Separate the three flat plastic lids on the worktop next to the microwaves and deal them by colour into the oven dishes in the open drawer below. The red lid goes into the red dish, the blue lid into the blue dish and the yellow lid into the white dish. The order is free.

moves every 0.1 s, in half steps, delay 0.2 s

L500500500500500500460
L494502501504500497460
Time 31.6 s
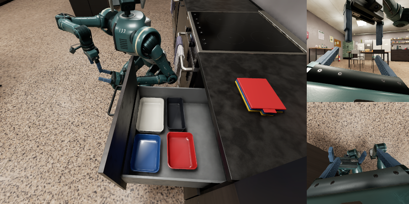C551 R407635429500600500434500575110e357589484 L411643423412456485473521594110e532673449

L484504500507502491460
L476506502512504486460
L468508503516504483463
L464510503517504481500
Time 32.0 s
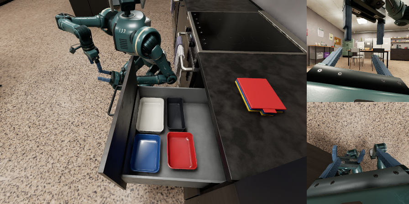C551 R407635429500600500434500575110e357589484 L408644423410460484475519595086e531673448

L464510501517504479500
L470508501515504481500
L476506502514504486500
L484504502509502491500
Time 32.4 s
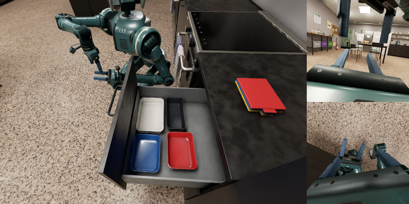C551 R407635429500600500434500575110e357589484 L400646423404477483480508598054e525677446

hold
hold
hold
R500498500 L500498500
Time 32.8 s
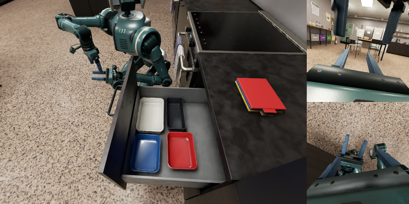C551 R407635429500600500434500575110e357589484 L398647424403481483481505598054e522678445

R500492500e500492500 L500492500e500490500
R500482500e500480500 L500482500e500480500
R500472500e500472500 L500472500e500472500
R500466500e500466500 L500466500e500464500
R500458500e500458500 L500456500e500458500
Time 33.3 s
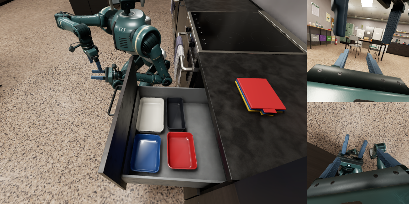C551 R407632429500600500434500575110e357587484 L398644424403481483481505598054e522676445

R500450500e500454500 L500450500e498458498
R500450500e502454500 L500450500e498460498
R500452500e502456500 L500454500e498460498
R500458500e500458500 L500458500e500460500
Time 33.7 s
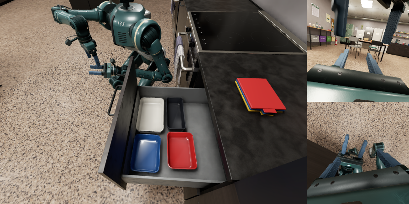C551 R407622429500600500434500575110e357578484 L398634424403481483481505598054e522667445

R500458500e500458500 L500458500e500460500
R500462500e500460500 L500462500e500460502
R500460500e500460500 L500460500e500460500
R500462500e500462500 L500462500e500460500
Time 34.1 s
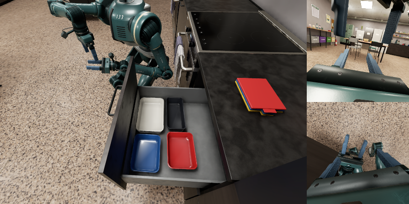C551 R407613429500600500434500575110e357569484 L398624424403481483481506598054e522659445

R500462500e500462500 L500462500e500460500
R500462500e500462500 L500464500e502458500
R500460500e500460500 L500460500e500458500
R500460500e500458500 L500460500e500458500
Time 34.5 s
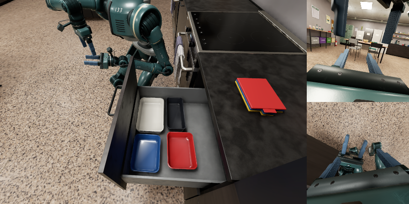C551 R407604429500600500434500575110e357560484 L398616424403481483481506598054e522650445

R500458500e500458500 L500458500e500458500
R500456500e500458500 L500456500e500458500
R500458500e500458500 L500458500e500458500
R500460500e500458500 L500460500e500458500
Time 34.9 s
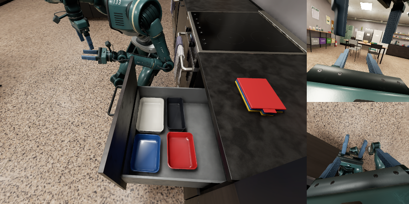C551 R407594429500600500434500575110e357549484 L398606424403481483481505598054e522639445

R500460500e500458500 L500460500e500458500
R500458500e500458500 L500458500e500458500
R500458500e500458500 L500456500e500458500
R500458500e500458500 L500456500e500458500
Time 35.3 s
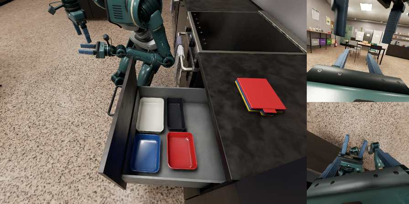C551 R407585429500600500434500575110e357540484 L398597424403481483481505598054e522630445

R500458500e500458500 L500458500e500458502
R500458500e500458500 L500460500e500458502
R500460500e500460500 L500460500e500458500
R500462500e500460500 L500462500e502458500
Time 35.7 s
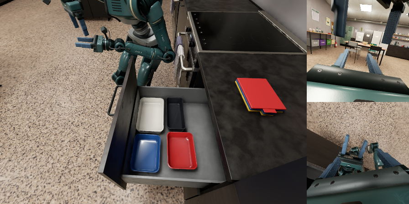C551 R407577429500600500434500575110e357533484 L398589424403481483481506598054e522623445

R500466500e500462500 L500466500e502458502
R500474500e498468500 L500474500e504460501
R500484500e500480500 L500482500e502474502
R500492500 Le500490500
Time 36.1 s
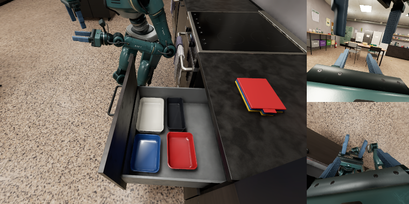C551 R407569429500600500434500575110e357524484 L398581424403481483481506598054e522614445

hold
hold
hold
hold
L507506477501494496500
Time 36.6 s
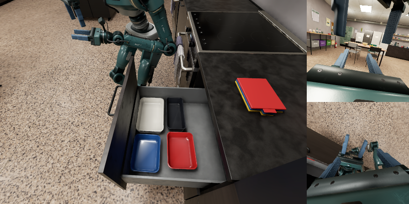C551 R407568429500600500434500575110e357522484 L398580424403481483481505598054e522610445

L511514452504488489500
L517520429506484485500
L523524414507480481500
L530526404511476478500
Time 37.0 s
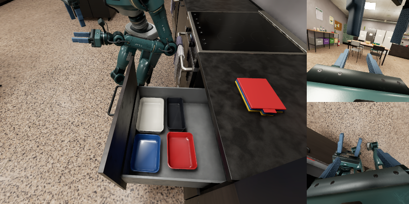C551 R407568429500600500434500575110e357522484 L400582417404487477476505597054e523610445

L538528401511474476500
L544526402511472476500
L548522404513472476500
L553520407514472476500
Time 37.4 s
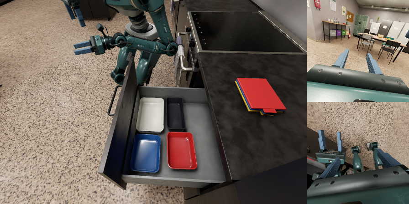C551 R407568429500600500434500575110e357522484 L407588396408505460460504592054e524610443

L557518408514474476500
L561514412513474478500
L566512415513474478500
L571512418515472478500
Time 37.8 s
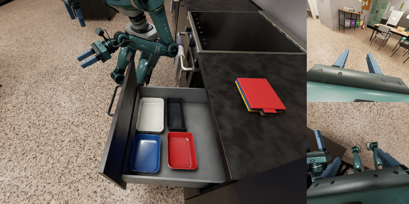C551 R407568429500600500434500575110e357522484 L419591376421525445444503582054e524609438

L575510422517474477500
L580506425517474477500
L586502428517474479500
L591500432517474479500
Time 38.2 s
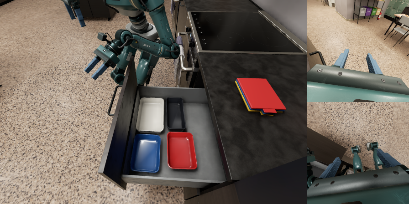C551 R407568429500600500434500575110e357522484 L434594359438544435429505571054e525607429

L593500435517474479500
L594498439517474481500
L597494443518476483500
L599492446518478483500
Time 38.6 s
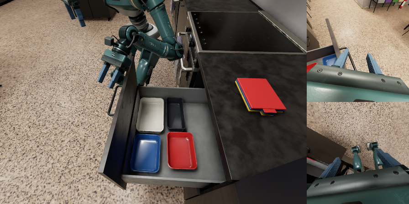C551 R407568429500600500434500575110e357522484 L457594343462562432417509555054e529601417

L601492448516478483500
L602492452516478485500
L603490456516478487500
L603490460514480488500
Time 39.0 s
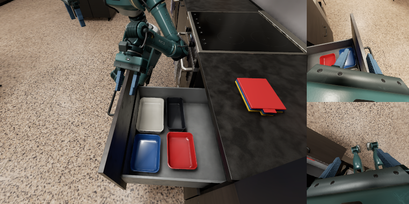C551 R407568429500600500434500575110e357522484 L476592333478573435411513544054e532596411

L603490462515480490500
L604488464515482492500
L604488464513482492500
L604490466511484494500
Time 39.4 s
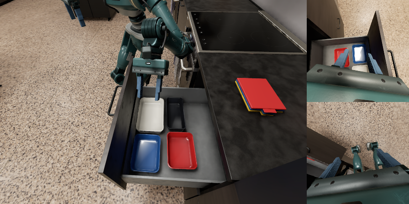C551 R407568429500600500434500575110e357522484 L498590324493581442406515532054e536590407

L604490468510486497500
L605490472510486498500
L605492474508488499500
L605492474506488501500
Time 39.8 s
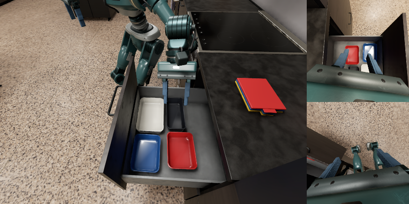C551 R407568429500600500434500575110e357522484 L521588317502586449404516523054e540584403

L606494476504490501500
L606494480503490504500
L609496483501492504500
L607498488499494506500
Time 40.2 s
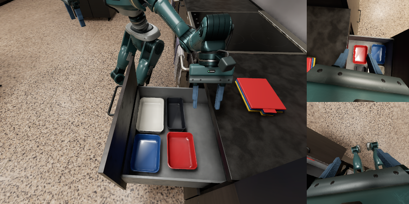C551 R407568429500600500434500575110e357522484 L546586311504589454402512515054e543577400

L608500492499494506500
L607504496497494507500
L607504500495494507500
L608506506493494507500
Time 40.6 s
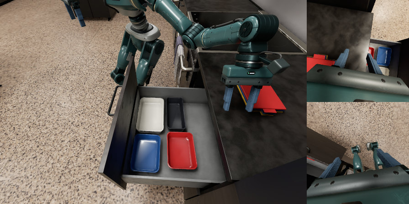C551 R407568429500600500434500575110e357522484 L569586309500588453401506511054e545571398

L605506512493494505500
L589508515492496503500
L571508512494496501500
L550506509496496501500
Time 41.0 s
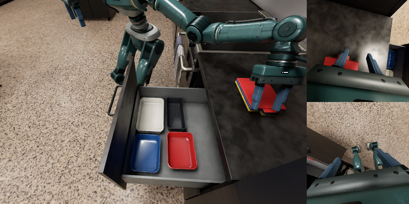C551 R407568429500600500434500575110e357522484 L589587311497586449400501508054e548564397

L533502505
L519502503
hold
hold
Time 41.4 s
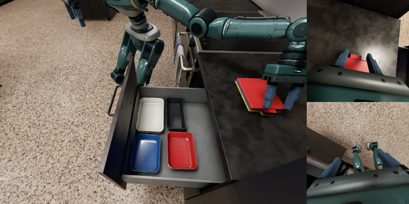C551 R407568429500600500434500575110e357521484 L598588313496585447400500506054e550557395

hold
L500510500
L500520500500500500496
L500528502
L500526502
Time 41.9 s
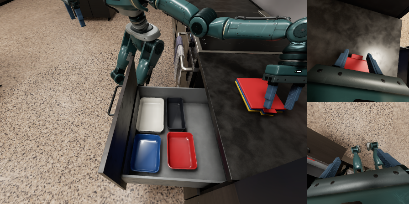C551 R407568429500600500434500575110e357521484 L598589313497585447400500506054e549557396

L500520502
L500510502
L500504502
L500502500
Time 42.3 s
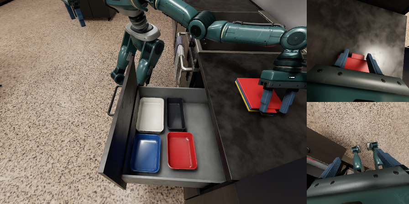C551 R407568429500600500434500575110e357521484 L598594313497585447400500506054e549559396

hold
L500502500500500500496
hold
L500500500500500500496
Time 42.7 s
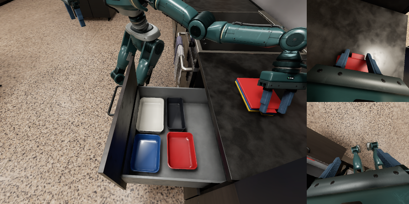C551 R407568429500600500434500575110e357521484 L598595313497585447400500506046e549560396

hold
L500500500500500500496
hold
L500500500500500500496
